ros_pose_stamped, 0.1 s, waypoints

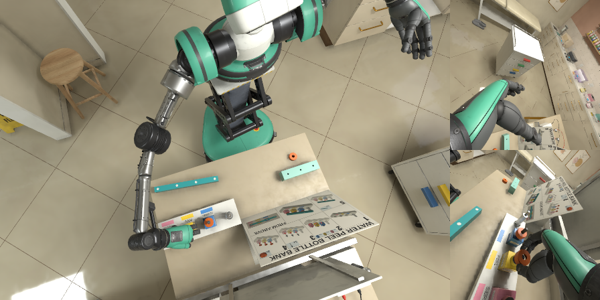R 516 -500 147, 0 0 -100, 37 93 0, 27, tips 15 26 124, 24 69 125, 6 68 125, -10 43 55, -22 42 51. L 384 315 545, 86 -39 -34, -22 -87 44, 96, tips 15 12 123, 21 -106 124, 4 -106 125, -13 -107 122, -28 -104 102. Base. Camera 543 -349 1110, -24 12 -96, 45 89 0
right_pose: {position: {x: 0.5162, y: -0.4997, z: 0.1466}, orientation: {x: 0.190, y: 0.982, z: -0.002, w: 0.001}}
right_gripper: {position: 0.0274}
right_thumb: {thumb_x: 0.0153, thumb_y: 0.0264, thumb_z: 0.1239}
right_index: {index_x: 0.0237, index_y: 0.0693, index_z: 0.1251}
right_middle: {middle_x: 0.0063, middle_y: 0.0684, middle_z: 0.1246}
right_ring: {ring_x: -0.0100, ring_y: 0.0435, ring_z: 0.0554}
right_little: {little_x: -0.0221, little_y: 0.0417, little_z: 0.0507}
left_pose: {position: {x: 0.3843, y: 0.3152, z: 0.5445}, orientation: {x: 0.818, y: 0.025, z: 0.516, w: 0.252}}
left_gripper: {position: 0.0960}
left_thumb: {thumb_x: 0.0150, thumb_y: 0.0120, thumb_z: 0.1231}
left_index: {index_x: 0.0211, index_y: -0.1056, index_z: 0.1242}
left_middle: {middle_x: 0.0040, middle_y: -0.1062, middle_z: 0.1253}
left_ring: {ring_x: -0.0126, ring_y: -0.1069, ring_z: 0.1215}
left_little: {little_x: -0.0281, little_y: -0.1044, little_z: 0.1022}
base: {forward: 0.0000, left: 0.0000, turn_left: 0.000}

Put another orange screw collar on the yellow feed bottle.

right_pose: {position: {x: 0.5164, y: -0.4985, z: 0.1278}, orientation: {x: 0.199, y: 0.980, z: 0.000, w: 0.002}}
right_gripper: {position: 0.0129}
right_thumb: {thumb_x: 0.0183, thumb_y: 0.0559, thumb_z: 0.1128}
right_index: {index_x: 0.0215, index_y: 0.0520, index_z: 0.1202}
right_middle: {middle_x: 0.0059, middle_y: 0.0534, middle_z: 0.1186}
right_ring: {ring_x: -0.0103, ring_y: 0.0429, ring_z: 0.0557}
right_little: {little_x: -0.0217, little_y: 0.0417, little_z: 0.0506}
left_pose: {position: {x: 0.3844, y: 0.3155, z: 0.5445}, orientation: {x: 0.817, y: 0.024, z: 0.518, w: 0.253}}
base: {forward: 0.0002, left: 0.0004, turn_left: 0.000}
